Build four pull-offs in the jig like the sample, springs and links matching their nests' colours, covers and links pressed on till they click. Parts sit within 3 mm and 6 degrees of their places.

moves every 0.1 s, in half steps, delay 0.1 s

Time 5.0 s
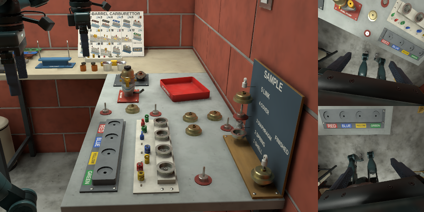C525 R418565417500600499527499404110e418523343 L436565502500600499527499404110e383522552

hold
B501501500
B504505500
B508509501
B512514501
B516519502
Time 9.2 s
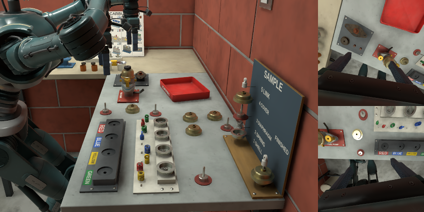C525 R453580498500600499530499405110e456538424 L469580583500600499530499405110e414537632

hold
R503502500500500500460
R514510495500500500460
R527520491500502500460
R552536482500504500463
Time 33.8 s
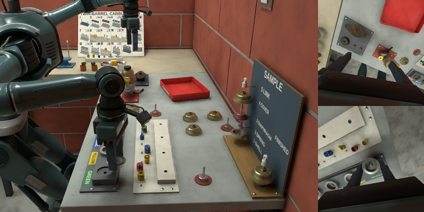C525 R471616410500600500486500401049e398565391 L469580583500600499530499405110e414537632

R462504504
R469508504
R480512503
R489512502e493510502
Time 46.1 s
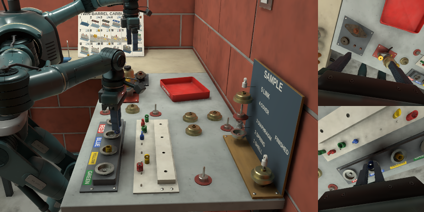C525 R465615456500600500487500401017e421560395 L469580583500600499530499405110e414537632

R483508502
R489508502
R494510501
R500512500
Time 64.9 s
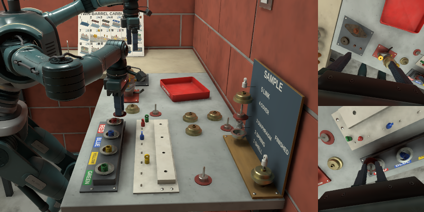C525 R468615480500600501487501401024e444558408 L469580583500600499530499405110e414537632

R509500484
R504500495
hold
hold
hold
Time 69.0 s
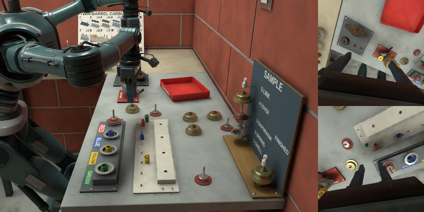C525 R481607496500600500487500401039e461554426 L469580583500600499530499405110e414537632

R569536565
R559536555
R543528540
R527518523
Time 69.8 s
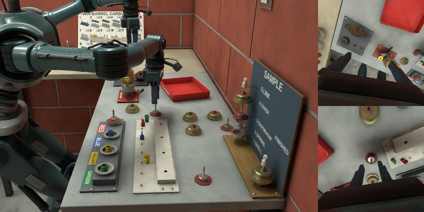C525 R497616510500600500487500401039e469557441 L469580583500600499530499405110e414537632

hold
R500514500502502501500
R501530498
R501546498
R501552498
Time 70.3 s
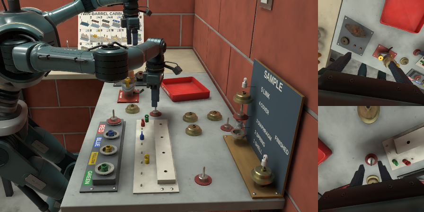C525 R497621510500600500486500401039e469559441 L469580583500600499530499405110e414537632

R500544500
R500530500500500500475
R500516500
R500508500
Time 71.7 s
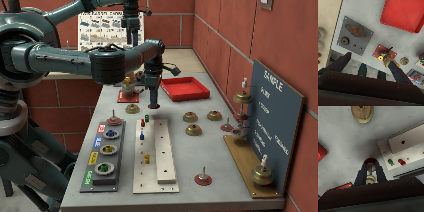C525 R494616503500600500486501401024e466558434 L469580584500600499530499405110e414537632

R456490406
R454498402
R452500401
R451502400497500500500
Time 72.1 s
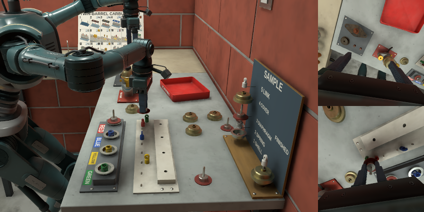C525 R484615484500600501486501401024e452557415 L469580583500600499530499405110e414537632

R452500401
R454500402
R458500410500500500500
R462502424
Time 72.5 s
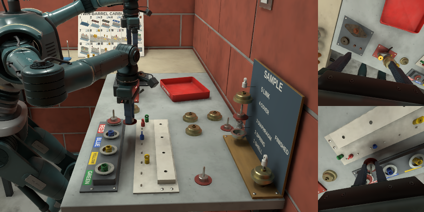C525 R474615464500600501486501401024e433559400 L469580583500600499530499405110e414537632

R473500447
R484500465
R492500484
hold
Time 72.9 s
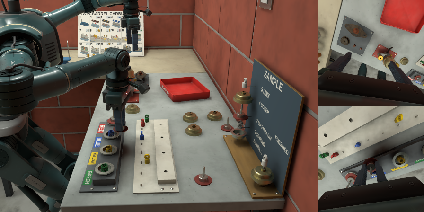C525 R470615455500600501486500401024e423560396 L469580583500600499530499405110e414537632

hold
hold
hold
R486500502
R472502504
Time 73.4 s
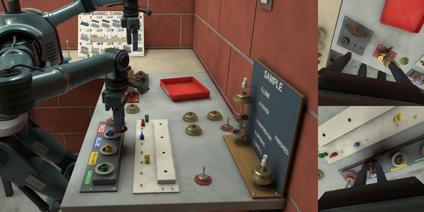C525 R469615456500600500486500401024e423560396 L469580583500600499530499405110e414537632

R465502503
R469502501
R479504501
R492504501
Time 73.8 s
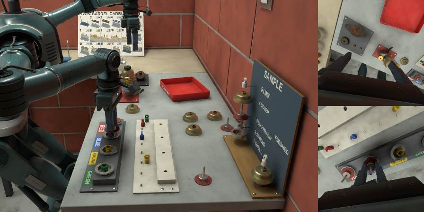C525 R462616456500600500486500401024e419561395 L469580583500600499530499405110e414537632

hold
R500502500
hold
hold
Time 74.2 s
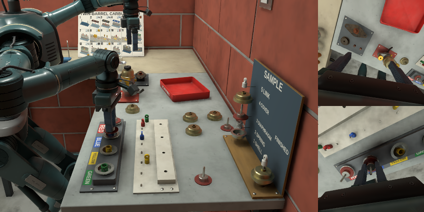C525 R462616456500600500486500401024e419561395 L469580583500600499530499405110e414537632

hold
R500502500
R499504502
R499508502
R500512500
R501514498
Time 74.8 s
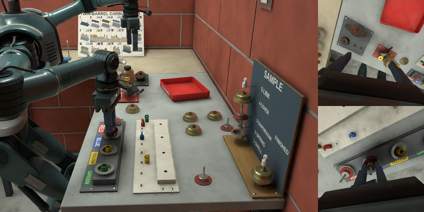C525 R462617456500600500486500401024e419561395 L469580583500600499530499405110e414537632

R501512498
R500508500
hold
hold
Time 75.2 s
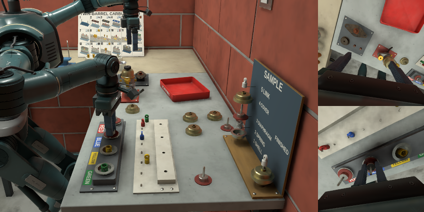C525 R462619456500600500486500401024e419561395 L469580583500600499530499405110e414537632

R500502500500500500512
hold
hold
hold
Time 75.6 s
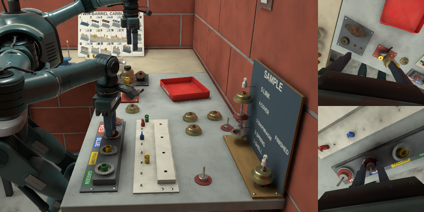C525 R462620456500600500486500401036e419561395 L469580583500600499530499405110e414537632

R500496500
R502484501
R504470501498500499500
R521468506498500496500
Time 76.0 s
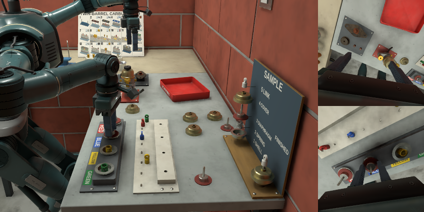C525 R462618456500600500486500401036e420561395 L469580583500600499530499405110e414537632

R542476511499500492500
R573488520500500490500
R597496524500500487503e567490531
R609502528498500486500e574488538
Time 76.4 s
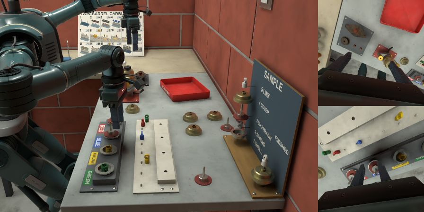C525 R473613459506600500486500401036e430560399 L469580583500600499530499405110e414537632

R613502530498500486500e570488540
R613502530498500486500
R615502530498500483500
R614502529498500483500
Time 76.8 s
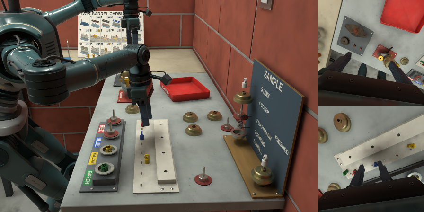C525 R497614465515599498486500401039e444558408 L469580584500600499530499405110e414537632

R614502529499500484500
R615502530499500484500
R614502529499500484500e552496560
R614502529498500483500e550498563
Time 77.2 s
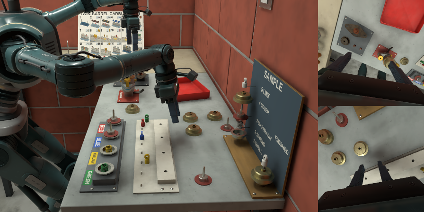C525 R520614471525597496486500401039e456558420 L469580583500600500530499405110e414537632

R614500529498500483500e548498569
R614504529498500483500
R614502529499500484500
R603502526498500486500
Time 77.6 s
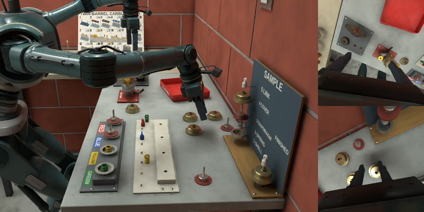C525 R544615477536593495486500401039e466558435 L469580583500600500530499405110e414537632

R591502522498500486500
R566500515498500489500
R543500510
R520500503
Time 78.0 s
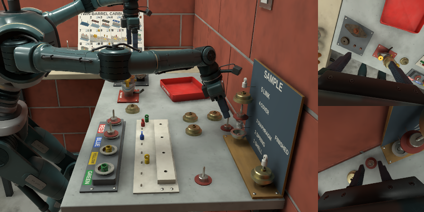C525 R560615481542590494486500401039e471560449 L469580584500600499530499405110e414537632

R507502500500500497500
hold
hold
hold
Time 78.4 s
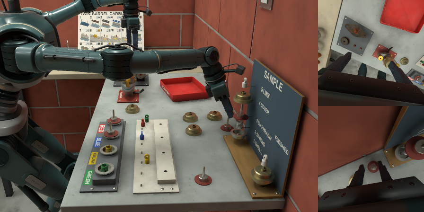C525 R562615481543590494486500401039e472560450 L469580583500600499530499405110e414537632

hold
R497512498
R494528498
R494544498
R497550500
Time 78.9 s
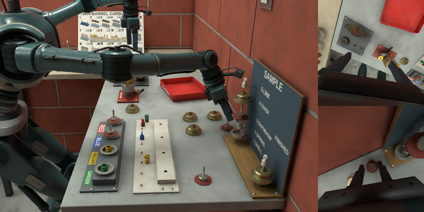C525 R561620481543590494486500401039e471562449 L469580583500600499530499405110e414537632

R500544500
R502532501500500500475
R500518500
hold
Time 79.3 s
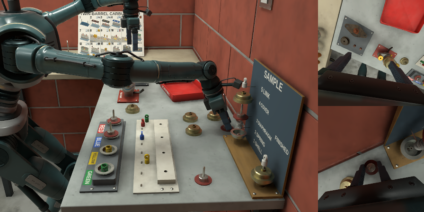C525 R561627481543590494486500401027e471566450 L469580583500600499530499405110e414537632

hold
hold
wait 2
R500484500
R497464498
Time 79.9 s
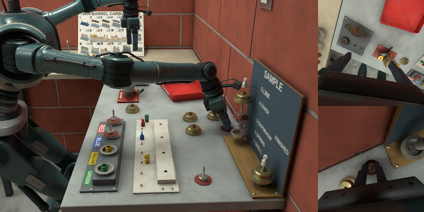C525 R561626480543590494486500401024e471565450 L469580583500600499530499405110e414537632

R484442488
R467434475
R444450455
R424474438
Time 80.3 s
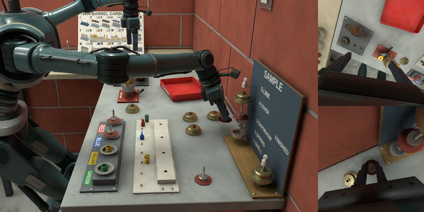C525 R554615476544590494486500401024e468559438 L469580584500600499530499405110e414537632

R413492429
R410498427
R407502427
R408502425
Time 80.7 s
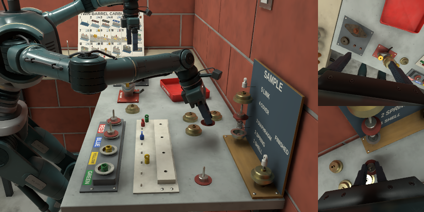C525 R536614461544590494486500401024e454559417 L469580583500600499530499405110e414537632

R410502427500500500500
R410502427
R408502425
R408502425499500502500
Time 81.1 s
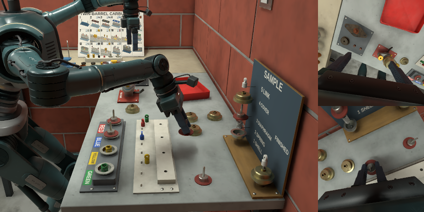C525 R517614446544590494486501401024e435560401 L469580583500600499530499405110e414537632

R410502427
R410502427
R410502427e381510468 Le500500500
R408500425e379514478
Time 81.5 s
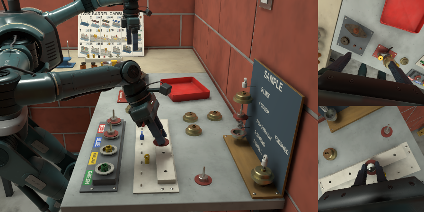C525 R498614431544590494486500401024e411561393 L469580583500600499530499405110e414537632

R410500427e376514488
R412500428e376510498
R418500436
R429500441497500500500
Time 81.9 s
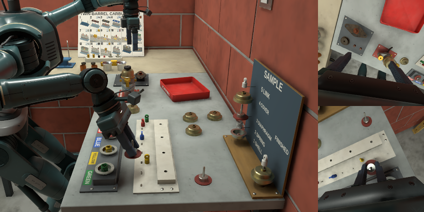C525 R479614417544590495486501401024e385563392 L469580583500600499530499405110e414537632

R448502456
R468502473
R486500489
R495500496
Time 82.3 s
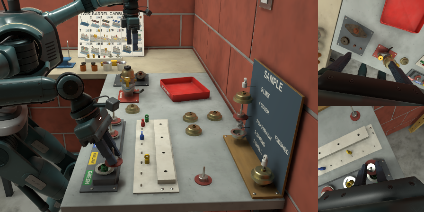C525 R471614410543590494486500401024e375562394 L469580583500600499530499405110e414537632

hold
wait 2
R489500502
R478500503e477508507
R470500503
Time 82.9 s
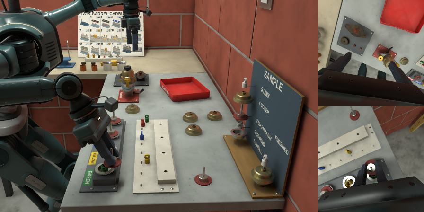C525 R470614410543590494486500401024e372563395 L469580583500600499530499405110e414537632

R473502502
R484506501
R494510501
hold
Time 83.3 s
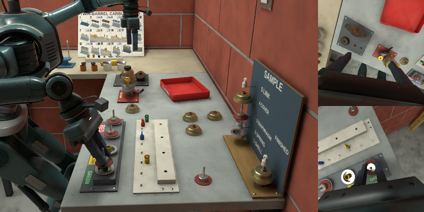C525 R465615411543590494486500401024e369563396 L469580583500600499530499405110e414537632

hold
hold
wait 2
R500504500
R500506500
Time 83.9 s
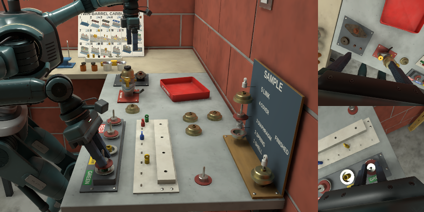C525 R465615411543590494486500401024e369563396 L469580583500600499530499405110e414537632

R500510500
R499512502
R499514502
R500520500
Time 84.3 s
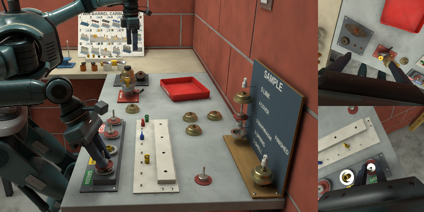C525 R465616411544589494486500401024e368563396 L469580584500600499530499405110e414537632

hold
hold
hold
hold
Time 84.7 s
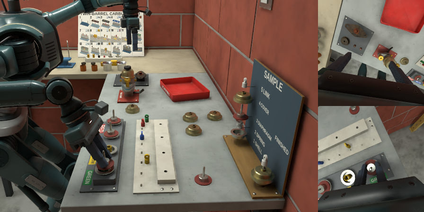C525 R466617412545589495487501401024e369563396 L469580584500600499530499405110e414537632

hold
R496502492
R498488493
R509482494e514502495
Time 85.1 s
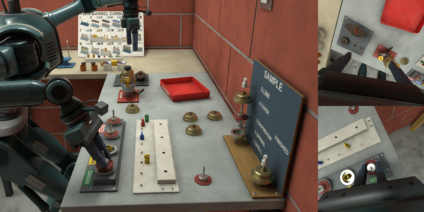C525 R465616411543590494486500401024e369563396 L469580583500600499530499405110e414537632

R522480497500500500500
R530490497
R528498496
R517500498
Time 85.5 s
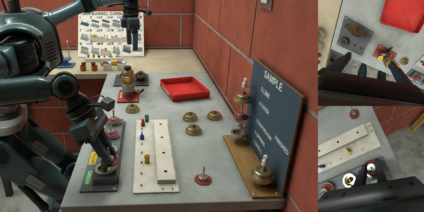C525 R471614410543590494486500401024e374563394 L469580583500600499530499405110e414537632

hold
hold
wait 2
R487500500499500502500
R476500502498500503500
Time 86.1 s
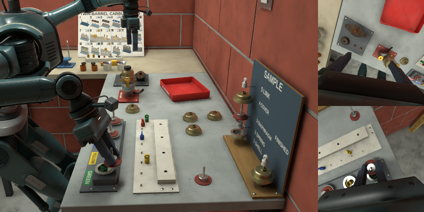C525 R471614410543590494486500401024e374563394 L469580583500600499530499405110e414537632

R470502503495500504500
R473504502
R483508502e488502506
R492512501499500502500e496504502
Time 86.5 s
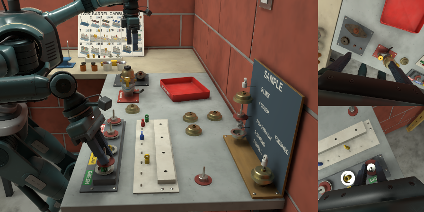C525 R465614411542590491486497401024e370562396 L469580584500600499530499405110e414537632

Re500506500
hold
hold
hold
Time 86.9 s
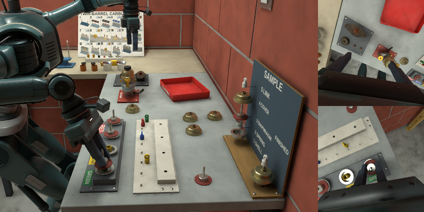C525 R465615411541591491486496401024e370563396 L469580583500600499530499405110e414537632

hold
R502502501
R502506501
R502510501
R500512500
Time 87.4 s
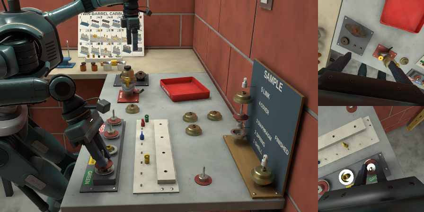C525 R465617411541591491486496401024e370563396 L469580583500600499530499405110e414537632

R500512500
R500512500
R500508500
R500504500
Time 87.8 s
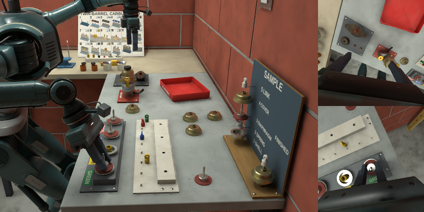C525 R465619411541591491486496401024e371563396 L469580583500600499530499405110e414537632

hold
hold
R500500500500500500512
hold
hold
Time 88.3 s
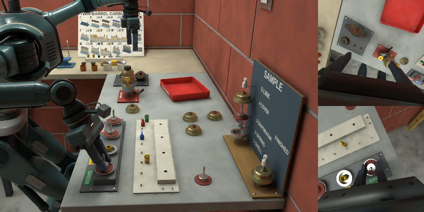C525 R465619411541591491486496401034e371563396 L469580583500600499530499405110e414537632

hold
R500498500
R500484500502502501500
R503470500
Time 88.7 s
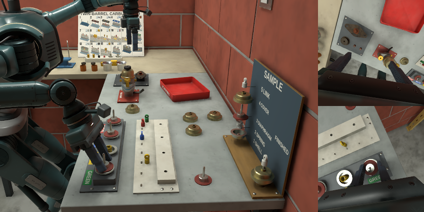C525 R465618411541591491486497401036e371562396 L469580583500600499530499405110e414537632

R521470499501506506500
R544478498503512510500e570496480
R576492500505518516500e614500476
R597500498507522518503
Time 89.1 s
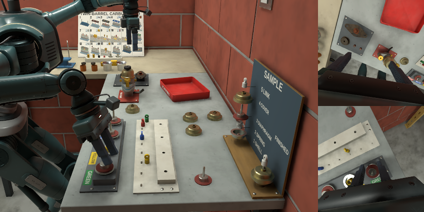C525 R474613410534594490478498402036e384562392 L469580583500600499530499405110e414537632

R608504499508524519500
R610506501508526519500
R612506502508526519500
R611506499508526519500
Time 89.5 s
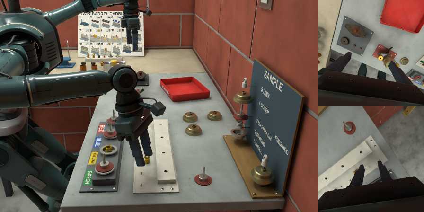C525 R497614410518598491461499408039e415560393 L469580583500600499530499405110e414537632

R611506499511526518500
R610506501511524516500
R600504501510522513500
R587504498509520512500e603494576 Le500500500
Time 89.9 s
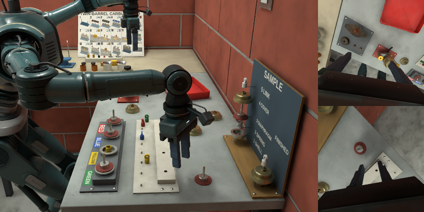C525 R519615410505600497445500416039e441560405 L469580583500600499530499405110e414537632

R565504497507514508500
R544500498504510505500
R521502499
R508500499
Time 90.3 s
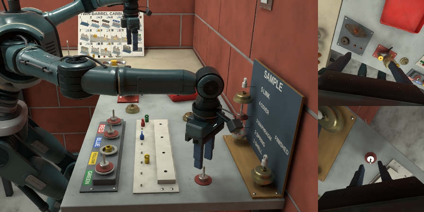C525 R529616410499600500439500421039e454559417 L469580584500600499530499405110e414537632

hold
hold
hold
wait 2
R501514498
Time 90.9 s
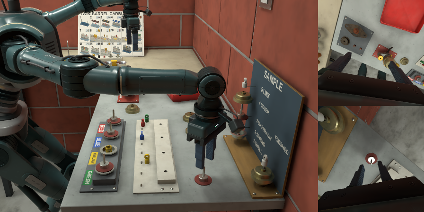C525 R529616410500600500439500421039e454559417 L469580583500600499530499405110e414537632

R501528498
R498546499
R497552500
R498546499
